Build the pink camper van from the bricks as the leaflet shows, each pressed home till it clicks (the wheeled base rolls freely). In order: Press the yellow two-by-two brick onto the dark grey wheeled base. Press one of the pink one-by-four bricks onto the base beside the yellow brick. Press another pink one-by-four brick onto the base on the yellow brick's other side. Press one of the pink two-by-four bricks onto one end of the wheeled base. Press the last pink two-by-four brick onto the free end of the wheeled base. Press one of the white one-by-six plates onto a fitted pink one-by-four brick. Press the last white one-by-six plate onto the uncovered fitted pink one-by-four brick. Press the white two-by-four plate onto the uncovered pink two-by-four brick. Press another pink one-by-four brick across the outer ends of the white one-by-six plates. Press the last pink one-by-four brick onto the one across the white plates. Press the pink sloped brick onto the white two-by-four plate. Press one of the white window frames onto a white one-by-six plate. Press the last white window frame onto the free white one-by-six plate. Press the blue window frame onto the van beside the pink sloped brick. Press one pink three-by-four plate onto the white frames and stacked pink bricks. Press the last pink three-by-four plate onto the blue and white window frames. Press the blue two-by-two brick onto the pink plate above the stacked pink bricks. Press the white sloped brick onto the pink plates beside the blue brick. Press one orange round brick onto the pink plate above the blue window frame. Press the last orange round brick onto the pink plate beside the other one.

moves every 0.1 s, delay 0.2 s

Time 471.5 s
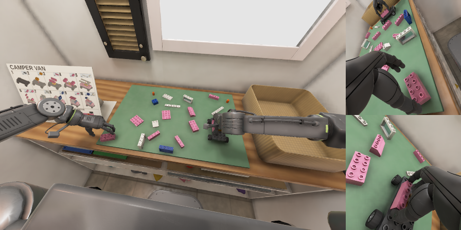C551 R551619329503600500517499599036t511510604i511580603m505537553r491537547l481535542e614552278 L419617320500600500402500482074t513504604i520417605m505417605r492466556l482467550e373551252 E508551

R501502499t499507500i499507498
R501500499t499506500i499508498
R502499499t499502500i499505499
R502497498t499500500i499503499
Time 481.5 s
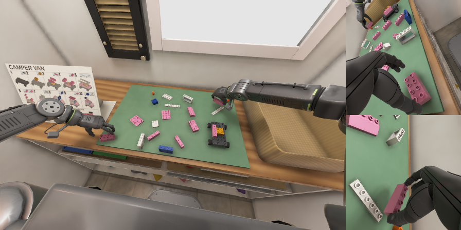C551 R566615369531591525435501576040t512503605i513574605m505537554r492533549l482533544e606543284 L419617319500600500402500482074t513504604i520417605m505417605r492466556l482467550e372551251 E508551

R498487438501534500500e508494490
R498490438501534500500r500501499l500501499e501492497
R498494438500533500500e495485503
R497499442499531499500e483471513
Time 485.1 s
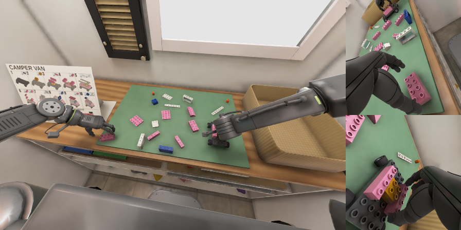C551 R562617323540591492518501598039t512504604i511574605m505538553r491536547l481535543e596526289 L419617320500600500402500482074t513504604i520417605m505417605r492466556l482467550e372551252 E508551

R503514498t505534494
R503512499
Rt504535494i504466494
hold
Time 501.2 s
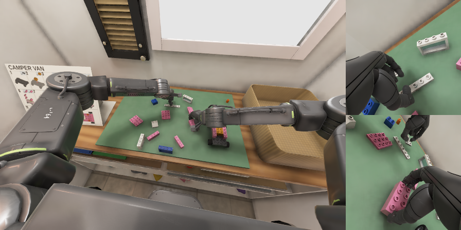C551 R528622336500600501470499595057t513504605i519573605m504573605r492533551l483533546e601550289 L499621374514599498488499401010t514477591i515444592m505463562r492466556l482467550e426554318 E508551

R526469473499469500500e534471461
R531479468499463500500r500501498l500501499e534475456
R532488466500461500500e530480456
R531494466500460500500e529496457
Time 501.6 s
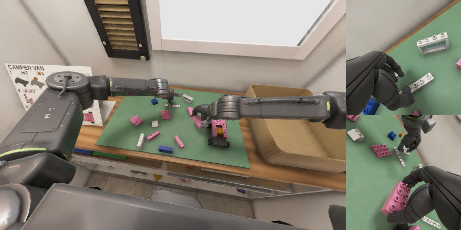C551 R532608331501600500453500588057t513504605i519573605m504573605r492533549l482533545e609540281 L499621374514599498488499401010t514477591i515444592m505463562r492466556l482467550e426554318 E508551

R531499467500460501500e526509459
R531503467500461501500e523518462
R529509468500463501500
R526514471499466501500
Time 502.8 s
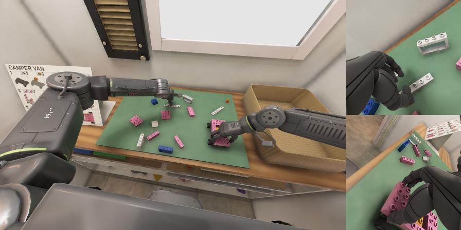C551 R554615309500600500401500515057t513504605i519573605m504573605r492534548l482534544e624546256 L499621375514599498488499401010t514477591i515444592m505463562r492466556l482467550e426554318 E508551

hold
Rt503548486m500475494r500501499l500501499
hold
L499499499
hold
Rt503548486i499474496r499501500
hold
L499500499
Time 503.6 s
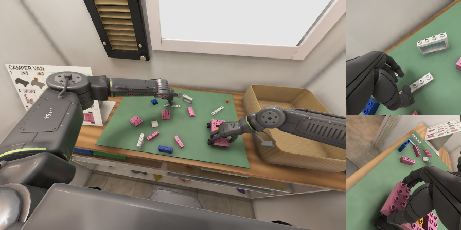C551 R554615309500600501401499515057t512504605i519573605m504573605r492535547l482535543e624546256 L499621375514599498488500401010t514477591i515444592m505463562r492466556l482467550e426554319 E508551

hold
R499500501
R499500505500501499500
R499501507
R499502506500501499500
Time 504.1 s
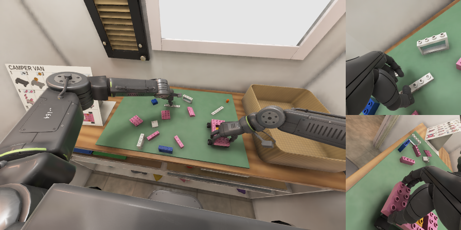C551 R554615309500600501401499515057t511504605i520573605m505573605r491536547l482535543e624546256 L499621375514599498488500401010t514477591i515444592m505463562r492466556l482467550e426554319 E508551

R499503503
R499503501
R500504500
R500504499
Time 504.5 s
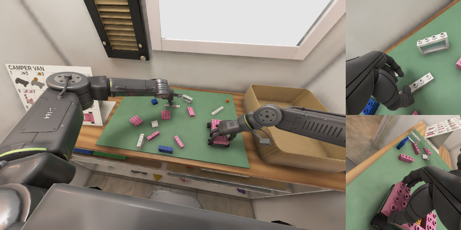C551 R554616311501600500401500516057t511504605i520573605m505573605r491536547l482535543e624546258 L499621375514599498488499401010t514477591i515444592m505463562r492466556l482467550e426554318 E508551

R499503499
hold
hold
hold
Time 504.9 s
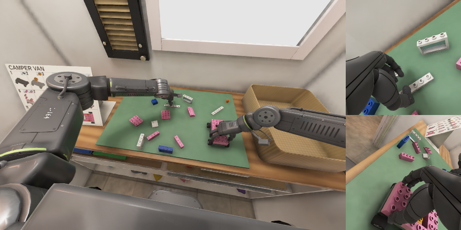C551 R554617312501600500401500516057t511504605i520573605m505573605r491536547l482535543e623547259 L499621375514599498488500401010t514477591i515444592m505463562r492466556l482467550e426554319 E508551

hold
R499506499
R499510499t505548486
R500514499
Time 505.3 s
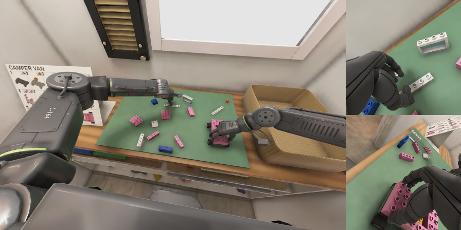C551 R554617312501600500401500516057t511504605i520573605m505573605r491536547l482535543e623547259 L499621375514599498488500401010t514477591i515444592m505463562r492466556l482467550e426554319 E508551

R500516499t505549485i498476496m500476494
hold
R500513499
hold
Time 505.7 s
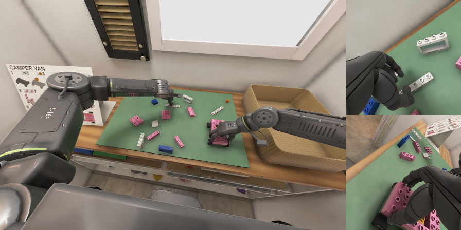C551 R554619313500600501401500517057t511503604i520572605m505572605r491536547l482535543e624548260 L499621375514599498488500401010t514477591i515444592m505463562r492466556l482467550e426555319 E508551

hold
hold
hold
hold
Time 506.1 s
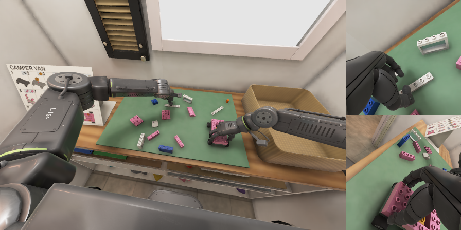C551 R554619313500600501401500517057t511502604i519571605m505572604r491536547l482535543e623548260 L499621375514599498488500401010t514477591i515444592m505463562r492466556l482467550e426555320 E508551

R500508498t502530497i499487499m500487498 L500508501501501500500
R500504498t500503500i500499500m500498500e499497502 L500516501
R500502498t500499500i500501500m500501500 L500521501e505508501
R500499499t500499500i500501500m500501500 L500519500t500499500i500501500
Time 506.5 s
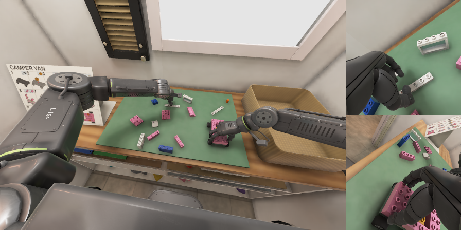C551 R554619313500600501401500517057t511502604i519572605m505572604r491536547l482535543e624548260 L499622375514599498488500401010t514477591i515444592m505463562r492466556l482467550e426555320 E508551

Rt500498500i500501500m500501500 L500514499t500497499i500503499m500500499r500500499
R500494498t500498500i500502500m500502500 L499510498t500498500i500502500m500500501r499500500
R500483498t501495500i500507501m500508501r500499502l500499502 L499506498t500496500i500505500m500500501r499500500
R500472502500502500500t501495500i500509500m500509501r500499505l500498504 Lm500500501r500500501
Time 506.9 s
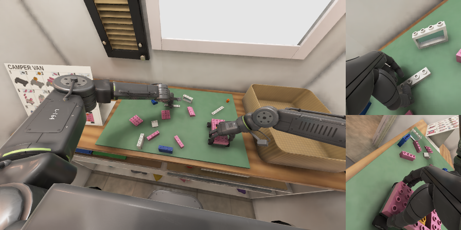C551 R554618312501600500401500516062t511499604i520574605m505574604r491536547l482535543e623546259 L499628375514599498488500401009t514476590i515445592m505464562r492466555l482467550e427557318 E508551

R504468519499509500500t501497500m500506500r500500504l500499503 Li500505500
R509473537497516500500t501500500r500500502e494488512 Lt500501500i500501500
R513483553496522501500r500500502l501500501e490490521 Lt500500499i500503499m500500499r500500499
R515494561496526502500l501500501e485494529 L500499499500501500500t501498498i501504497m500500497r500500497l501499498
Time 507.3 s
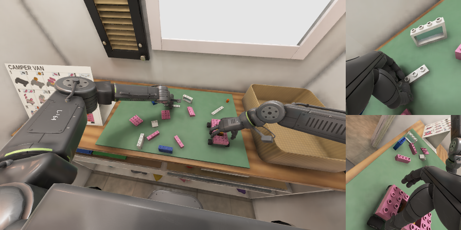C551 R554611314501600500402501519076t512494604i520582605m505583605r491535551l481533546e624544258 L499629375514599499488501401004t514473591i515449592m505464563r492466556l482467550e427558319 E508551

R515502564496528502500t500501500l500500501e484499530 L503493496500503500500
R516507564496528503500r500500502l500500501e481504533 L507484491500507500500t501495498i501505498m500500497
R516512563497527503500l500500501e478505535 L515478483500514500500t500494498m500500497r500500498l500500498
R516517562497527503500l500500501e476510535 L523475474500522500500t500493497i501506498r500500498
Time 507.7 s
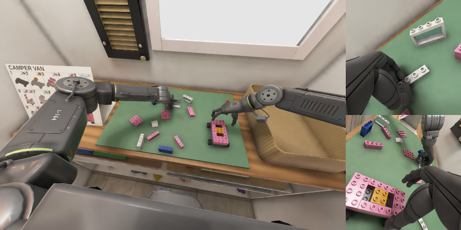C551 R559608333498600495411501546075t512495604i520583605m505583605r491535553l482533547e619542266 L499629374514599499486500401005t515474590i515450591m505464560r492466554l482467548e427558319 E508551

R514521556498525502500r500500501l500500501 L531475465500529500500t500492497i501507497m500500497r500500498l500500498
R512523548499521502500l500500501 L537476459500534500500
R509524534500516501500l501500501 L541478455500538500500m500500497r500500498l500499498
R506523522500510501500r500499501 L543480454499539500500
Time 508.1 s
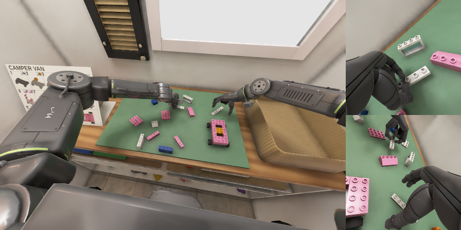C551 R565613354492599491430501571075t512496604i520583605m505583605r491535554l481533548e612545278 L507622367513599496465501406005t514474590i515450592m505464557r492466551l482467546e427553319 E508551

R503516511501506500500 L543482453499539500500
Rl500500501 L543484453499539499500m500499498r500499498l500499498
L543487452500540499500
L543489453500540499500
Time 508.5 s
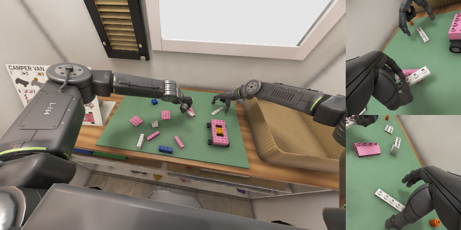C551 R567620364489599491441500580075t512496604i520583605m505583605r491534555l482533549e607551283 L521615352509599491428500431004t514474591i515450592m505464554r492466550l482466544e431548320 E508551

R499500499500500500500 L544491453500539499500
Re498502503 L543494454499538500500r500499499e539514503
L539498457499535500500e538517501
L533502463499530499500e538520500
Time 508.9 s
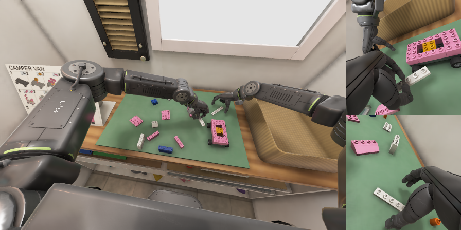C551 R567621364489599492442500581075t512496604i520583605m505583605r491534556l482533550e607551283 L535611336504599488405500470005t514474591i515450592m505463553r492465548l482465543e440548322 E508551

L525507472500523499500e528520498
L516512480500516499500e522518498
L508509488500509499500
L503505494
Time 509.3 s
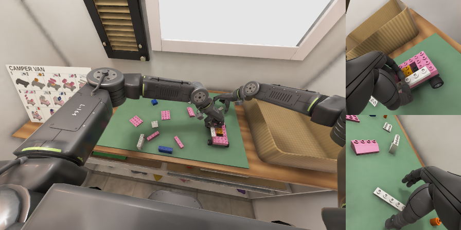C551 R567622364489599492441500581075t512496604i520583605m505583605r491534556l482533550e607551284 L547612323499599486400499507005t514474591i515450592m505463553r492465547l482465543e452554322 E508551

hold
hold
hold
hold
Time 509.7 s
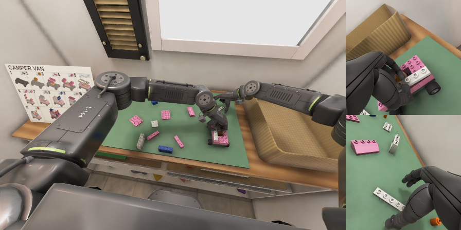C551 R567621364489599492442500581075t512496604i520583605m505583605r491534556l482533550e607550283 L550614320498599486401500515005t514474591i515450592m505463553r492465547l482465543e456556321 E508551

Rt500499500i499501500m500495500
Rt500497500i497503500m499477495
Rt501495499i495504499m499459477
Rt500495499i494504499m500462463
Ri498503499m499477468
Rm500493480
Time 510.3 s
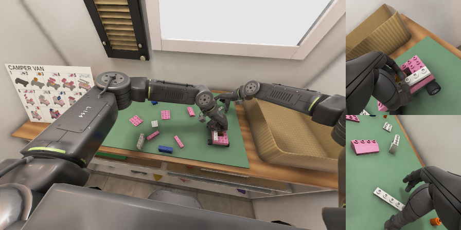C551 R567621364489599492442500581067t512493604i517586605m506559598r491534556l482533550e607550283 L550614320498599486401500515005t514474591i515450592m505463553r492465547l482465543e456556321 E508551

Ri498500500m501498492
Rm501500496
hold
Rm500500499
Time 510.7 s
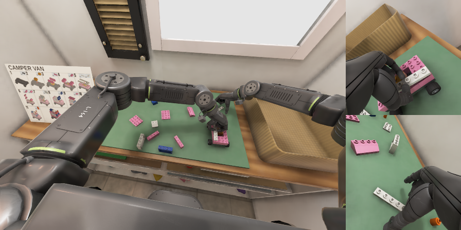C551 R567621364489599492442500581060t512489603i514588605m505537565r491534556l482533550e607550283 L550614320498599486401500515005t514474591i515450592m505463553r492465547l482465543e455556321 E508551

Rt501509500i500494501 L499500499499499501500
Rt501513497i500489498 L500502499496496502500
Rt500515490i500489495 L500504499495495502500
Rt500513487i500489488 L500504499
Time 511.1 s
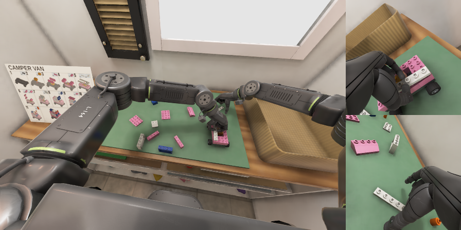C551 R567621364489599492442500581054t513494604i513585605m505536563r491534556l482533550e607550283 L550614320498599486401500514005t514474591i515450592m505463553r492465547l482465543e456556321 E508551

Rt500510490i500489489 L499504499
Rt501511495i501490492 L499504499
Rt501510498i501490497 L499503499
Rt501511499i501490499
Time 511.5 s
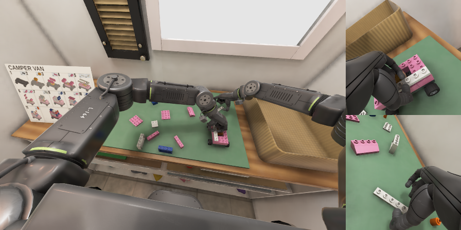C551 R567621364489599492442500581029t513511591i513569593m505536563r491534556l482533550e607550283 L550616320497598482401499510005t514474591i515450592m505463553r492465547l482465543e456557321 E508551

Rt500502500i500499500
Rt499500499i500498499m500500498r500500498l501500499
Rt500497500i501496500m501500500r500501500l501500500
Rt500501500i500495500r500501500
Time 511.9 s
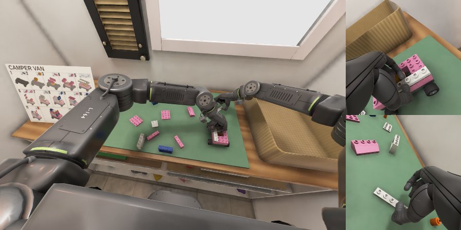C551 R567621364489599492442500581016t514520590i514561591m505536563r491534556l482533550e607550284 L550616320497598482401499510005t514474591i515450592m505463553r492465547l482465543e457558321 E508551

Rt501503501m500500501r500500501
Rt501504500i500499500
Rt500500499i500499500
Rt500499500 Lt501493497i501506497
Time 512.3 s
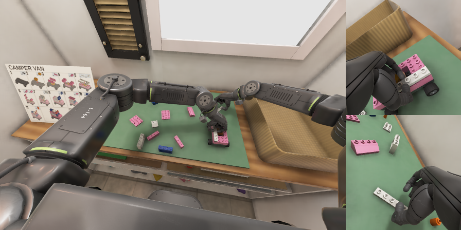C551 R567621364489599492441500581013t514520591i514557591m505536562r492534556l483533550e607550284 L550616320497598482401499510005t514474591i515450592m505463553r492465547l482465543e457558321 E508551

Rt500499500 Lt501497499i501503499
Rt500503500i500497499m500500499r500500499l500500499 L499500499t500501500i500499500
Rt500503500i500500501m500501500l500499500 L499499499
Ri500498500m500500499 Lt499502500i499498500
Ri500501500m500500501 Lt499503500i499497500
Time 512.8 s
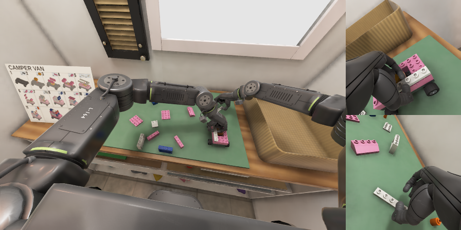C551 R567621364489599492441500581011t514522590i515555591m505536562r492534555l482533550e607550284 L550616320497598482401499510005t514474591i515450592m505463553r492465547l482465543e457558321 E508551

Ri500501500 L499498499t499504500i499494500m500500502r500500501l500500501
Rr500500501 L499495499t500502500m500500505r500500503l500501503
L498491499500499500500t501500500i500497500m500502506r500501503l501503504
L498491499500491500500t500505500i499494500m500501506r500501506l500501503
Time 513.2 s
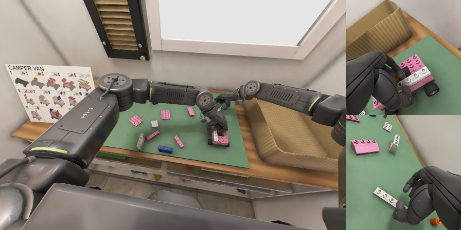C551 R567621364489599492442500581010t514524590i515556591m505536563r492534555l482532550e607550283 L550616320497598482401499510011t513478590i514445592m505463554r492465548l482465543e456558321 E508551

L498494499500481500500t500508501i499493500m500500505r500501504
L498497500501473500500r500501504l500500501e495473502
L498499499500469500500t500503500l500500501
L498499498500468499500t500501499l500500501
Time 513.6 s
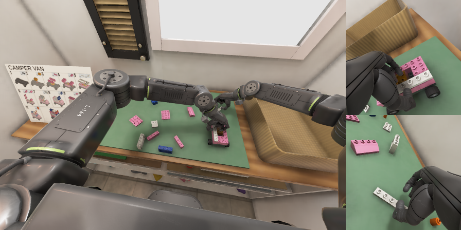C551 R567621364489599492442500581010t514524590i514556592m505536563r492534556l482532550e607550283 L550614320499598482400498497020t514483591i514438592m505464561r492466553l482466547e455554321 E508551

L498499497500468499500l500500501
L498499498500468499500l501501503
L498499499500467499500
L499499499500467499500
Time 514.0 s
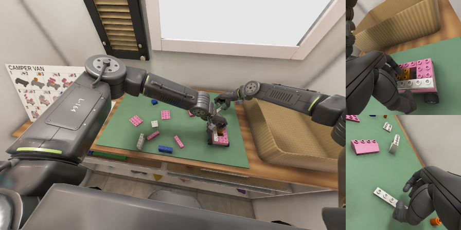C551 R567621364489599492441500581010t514524590i514556592m505536563r492534556l482532550e607550284 L549614320506598483408498460022t514485590i513437592m505463562r492466555l482467548e455545322 E508551

L499498499500467499500e506510500
L499498499501467499500
L499499499501467499500
L499499499501467499500e518507498
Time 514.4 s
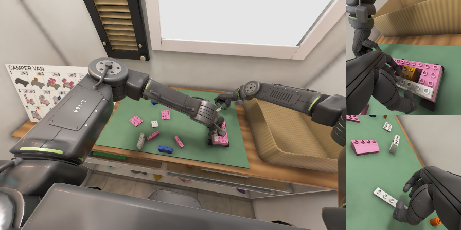C551 R567621364489599492441500581010t514524590i514556592m505536563r492534556l482532550e607550283 L549614320512598486430499429023t514485590i513437592m505463562r492467555l482468550e456547322 E508551

L499500498500468499500
Re499503501 L499499498500468499500e526496495
L498499498501468500500e528492494
L498499499501476500500
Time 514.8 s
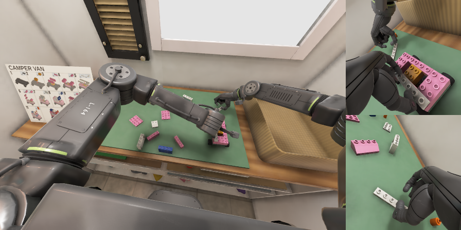C551 R567621364489599492441500581010t514524590i514556592m505536563r492534556l482532550e607550284 L549614320517598492462499407023t514485590i513437592m505463562r492467555l482468550e461550321 E508551

hold
hold
hold
hold
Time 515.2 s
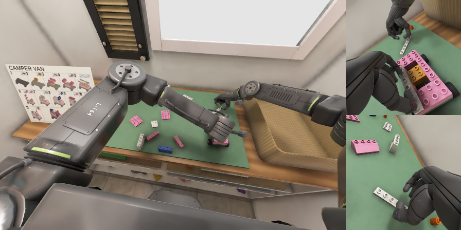C551 R567621364489599492442500581010t514524590i514556592m505536563r492534556l482532550e606551284 L549614321519598498487500401023t514485590i513437592m505463562r492467555l482468550e468548319 E508551

hold
L500500498
L501502498499499499500
L501507498
Re498502501 L501512499e501515500
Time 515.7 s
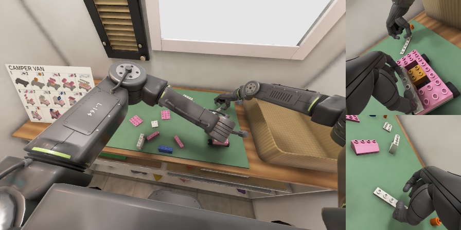C551 R567621364489599492441500581010t514524590i514556592m505536563r492534556l482532550e607551284 L549614320519598498487500401023t514485590i513437592m505463562r492467555l482468550e469548319 E508551

L500514499500500500500i500499500e499517500
L499516499e498519500
L499514499e501516499
L500513500t499501502
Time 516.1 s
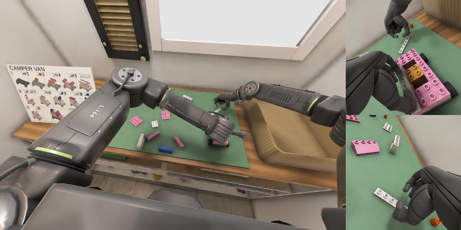C551 R567622364489599492441500581010t514524590i514556592m505536563r492534556l482532550e607551284 L550616321520598497488500401022t514485590i514438591m505463562r492467555l482468550e469551320 E508551

L500508500t499502502i499499502
L499503500e501495500
L499500500t499503503i499499503
L498497499
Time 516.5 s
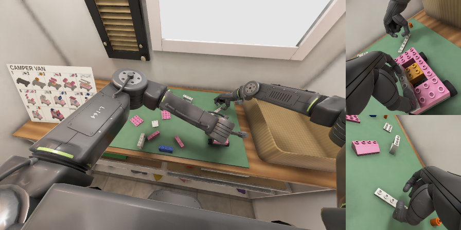C551 R567621365489599492441500581010t514524590i514556592m505536563r492534556l482532550e607552285 L550616321520598497488499401021t514483589i514436590m505463562r492467555l482468550e469553320 E508551

L498493498e501491500
L498490498t499503502i499497502e502488499
Re498499503 L499491499t500501500i500499500e500488500
L499494499t500499499i500501499
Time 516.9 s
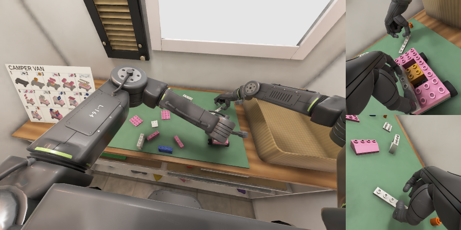C551 R567621364489599492442500581010t514524590i514556592m505536563r492534556l482532550e607551284 L550615320519598497488499401023t513485591i513436593m505463562r492467555l482468550e469550319 E508551

hold
Lt500499499i500501499
hold
hold
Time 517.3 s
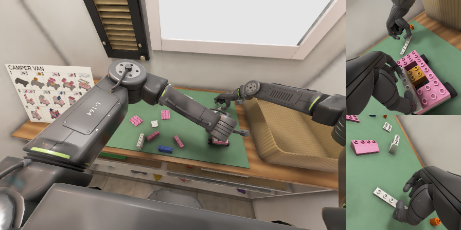C551 R567621364489599492441500581010t514524590i514556592m505536563r492534556l482532550e607550284 L550613320519598497488499401023t513486591i513436592m505463562r492467555l482468550e469547319 E508551

R499507499 L492500507500502500500e492494502
R499515500500501500500 L485501517500503500500e482491504
R499520500 L476503529500505501500e471492506
R499520500 L469504537500507501500e464494506
R499516499t500503499i500497499m500500499r500500499l500501499 L463504543501508501500
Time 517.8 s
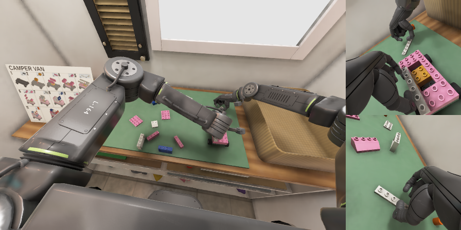C551 R567624364488599492442500581010t514524590i514556592m505536563r492534556l482532550e606552284 L547613324519598497485499401023t513485591i513436592m505463562r492467555l482468550e466545320 E508551

R499511499t500502500i500498500l500501500 L460504547501509501500
Rt500504500i500495500 L459504549501509501500
L458504550501509501500
R499500499i500495500m500500501 L458505550501509501500e463499498
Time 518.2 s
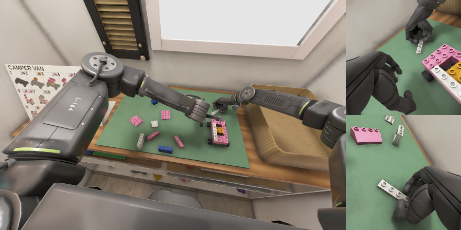C551 R567630364488599492442500582007t514525590i515554591m505536562r492534555l482533550e605555285 L535615339517598495476500403023t513485591i513436592m505463562r492467555l482468550e453543322 E508551

Rt500502500i500495500 L458505550501509501500e469497497
Rt500499499i500498499 L458505551501509501500e473496496
R499499499t501502498i501496497m500500498r500500499l500500499 L458504551501509500500
R499491498t501505497i501494496m500500497r500500497l500500498 L458504550501509500500
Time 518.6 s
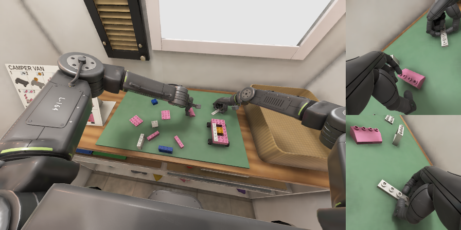C551 R567630364488599492442500582004t514527591i515551592m505536562r492534555l482533550e605556285 L521617356515599494465500406023t513485591i513436592m505463562r492467555l482468550e440543321 E508551

R499479498l501500498 L458504550501509501500
R499465497t501507497i501494497m500500497l501500498 L459504550501509501500
R499456493500497500500i501494498m500500497r500500498l501500498 L460504549501509501500
R497456477500488500500r500500498e514478485 L463504545502508501500
